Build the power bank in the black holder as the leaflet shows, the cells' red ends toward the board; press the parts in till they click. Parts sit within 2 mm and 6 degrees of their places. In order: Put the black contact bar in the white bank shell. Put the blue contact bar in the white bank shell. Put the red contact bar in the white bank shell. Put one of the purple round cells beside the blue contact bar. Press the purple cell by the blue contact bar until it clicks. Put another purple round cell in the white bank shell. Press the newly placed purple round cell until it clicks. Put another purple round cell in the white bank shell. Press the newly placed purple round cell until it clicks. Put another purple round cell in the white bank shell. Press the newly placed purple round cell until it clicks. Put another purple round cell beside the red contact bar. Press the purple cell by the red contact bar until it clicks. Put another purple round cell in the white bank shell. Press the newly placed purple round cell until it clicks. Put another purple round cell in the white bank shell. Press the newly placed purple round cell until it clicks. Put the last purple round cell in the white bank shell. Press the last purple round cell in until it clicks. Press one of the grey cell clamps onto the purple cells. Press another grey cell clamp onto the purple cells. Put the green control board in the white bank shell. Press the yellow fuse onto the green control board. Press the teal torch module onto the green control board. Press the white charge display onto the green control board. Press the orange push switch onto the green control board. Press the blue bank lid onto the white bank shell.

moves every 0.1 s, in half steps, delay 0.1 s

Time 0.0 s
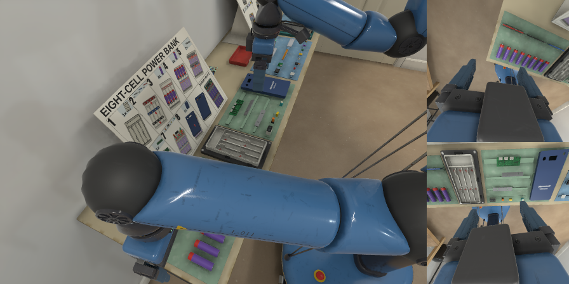C552 R527608390500600500527500596094e603574378 L476608277500600500528500596094e553568274

hold
B502501497
B509503490
B517506481
B523509473
B527510468
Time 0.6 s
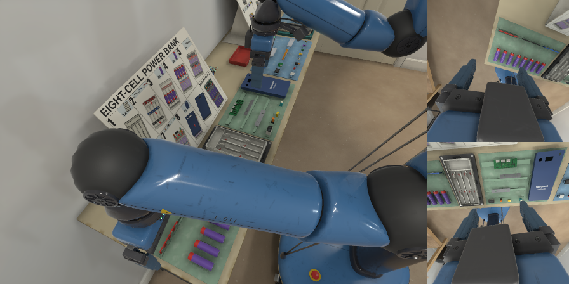C552 R526608394500600500531500595094e601574379 L470607283499600500531500595094e548568276

L493504501 B528510468
B526509470
B520507476
B513504484
hold
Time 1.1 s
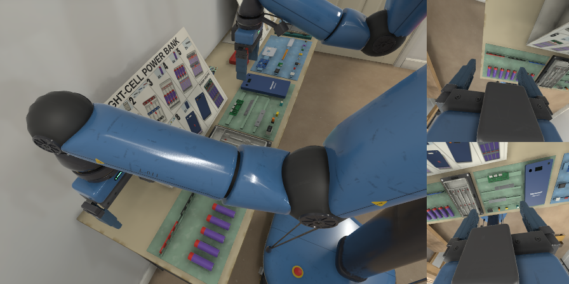C552 R519609404500600500541500591094e593574381 L451609300500600500541500591094e529568284

hold
hold
hold
hold
hold
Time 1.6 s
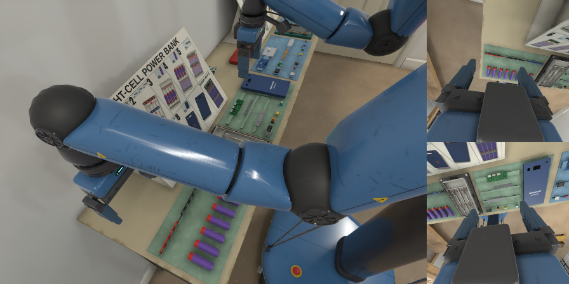C552 R520608404500600500542500591094e592574381 L452608300500600500542500591094e528568285

R498500501
hold
hold
hold
hold
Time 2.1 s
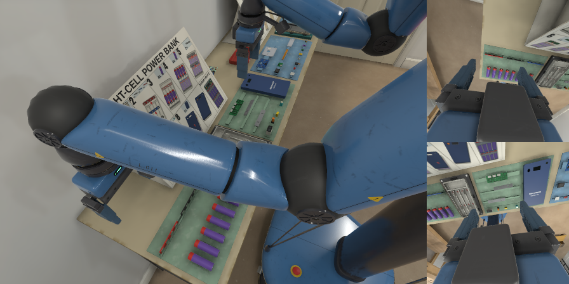C552 R520608404500600500542500591094e592574381 L451608301500600500542500591094e528568285

hold
hold
hold
hold
hold
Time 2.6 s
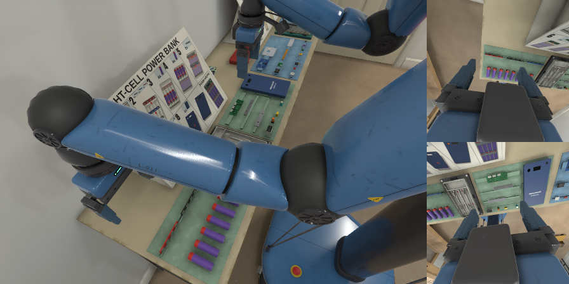C552 R520608404500600500542500591094e592574381 L451608301500600500542500591094e528568285

hold
R511512504 L508512507
R520528509 L516528513
R531540516 L525542519
R537550521 L534552524
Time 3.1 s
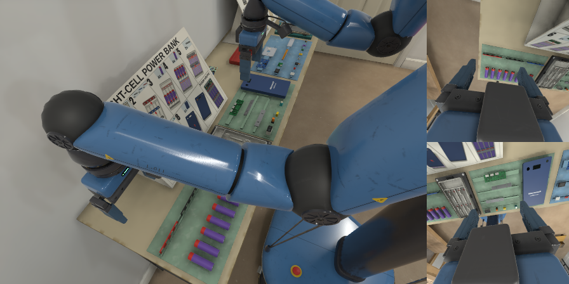C552 R523612405500600500542500591094e595575381 L453612302500600500542500591094e529568285

R540562522 L542566531
R539570520 L546578535
R532562515 L547582537
R523550510 L547582537
R512536506 L540576532
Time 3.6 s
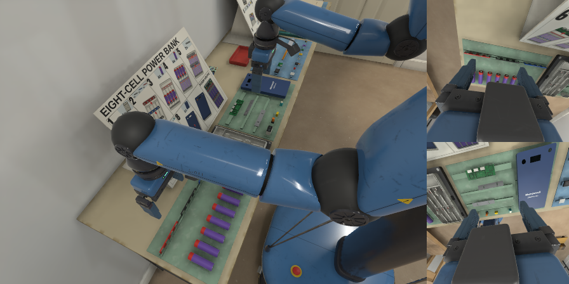C552 R532629411500600500542500591094e604576378 L465632312500600500542500591094e540572286

R504524502 L533566525
R500512500 L525550519
L518538514
L509524508
L503514500
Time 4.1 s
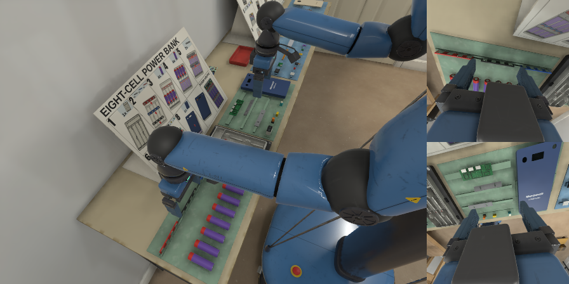C552 R533634411500600500542500591094e606576377 L473648317500600500542500591094e545573286

hold
L500500500
hold
hold
L500510500
L499522498
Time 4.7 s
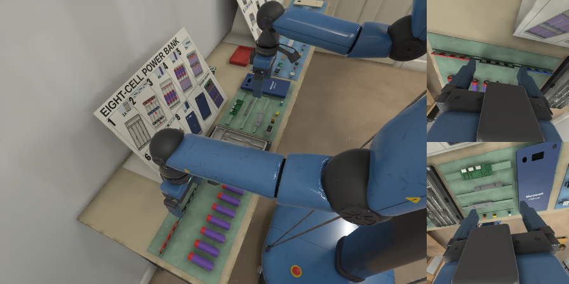C552 R533634411500600500542500591094e606576377 L473649317500600500542500591094e545573286

L500522497
L500514500
L500508500
L500502500
hold
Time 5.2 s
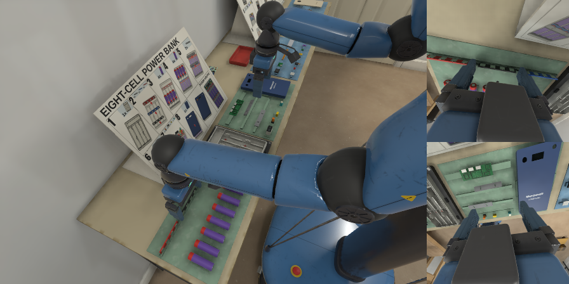C552 R533634411500600500542500591094e606576377 L472653317500600500542500591094e543573287

L502498499500500500460
L502498499500500500460
L500500500500500500460
hold
L500500500500500500460
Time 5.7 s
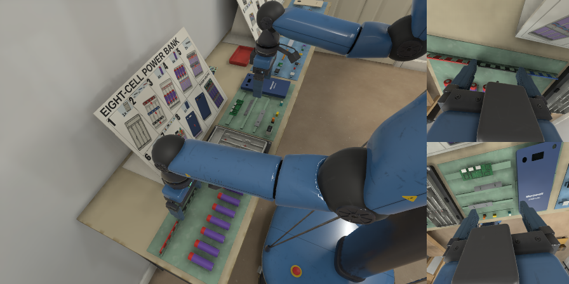C552 R533634411500600500542500591094e606576377 L473653317500600500542500591084e544573287

L500500500500500500490
L500500500500500500490
L500498500500500500490
hold
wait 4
L500484500
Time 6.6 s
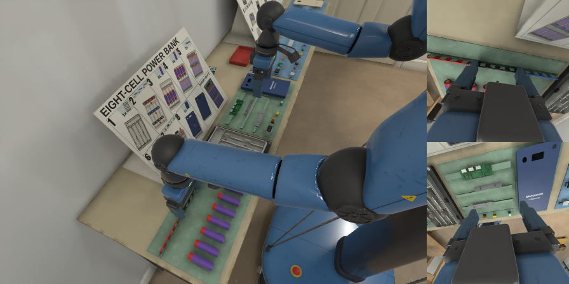C552 R533634411500600500542500591094e606576377 L473653317500600500542500591084e543573287

L504468502
L515464509
L526468517
L539468527
L553470537
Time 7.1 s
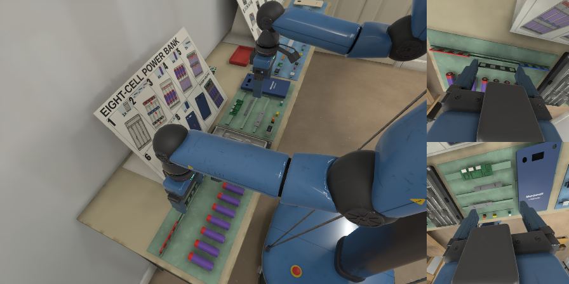C552 R533634411500600500542500591094e606576377 L475646319500600500542500591084e547574286

L567480546
L578492553
L583500557
L581500558
L581500558
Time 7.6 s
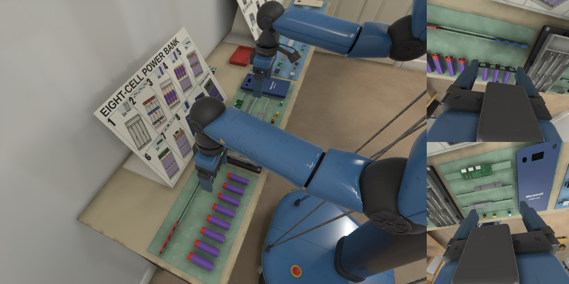C552 R533634411500600500542500591094e606576377 L494642332500600499542501591084e558576283

L582500555
L580500556
L580500556
L570504549
L557510539
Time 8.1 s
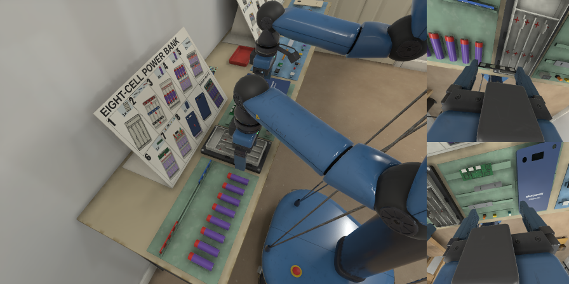C552 R533634411500600500542500591094e606576377 L517642347500600499542501591084e562576282

L540512532
L529512520
L516510510
L505510503
L500506500
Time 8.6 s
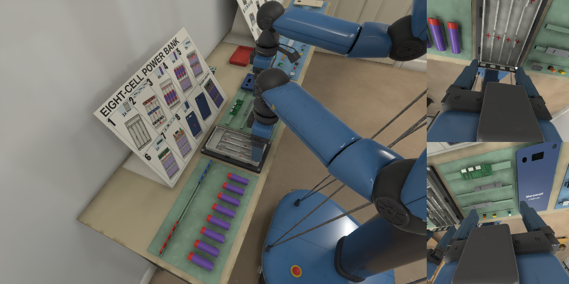C552 R533634411500600500542500591094e606576377 L527645354500600500542500591084e562576283

hold
L500500500
hold
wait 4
L500502500
L503506500
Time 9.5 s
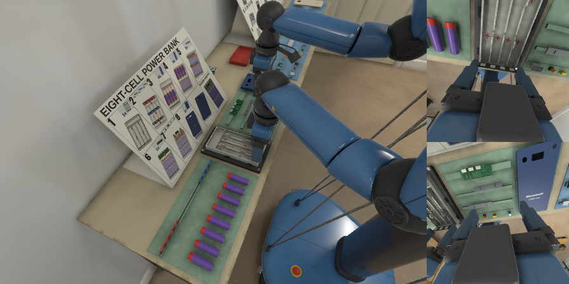C552 R533634411500600500542500591094e606576377 L527646355500600500542500591084e562576284

L504508499
L503510500
L500512500
L502512499
L500510500
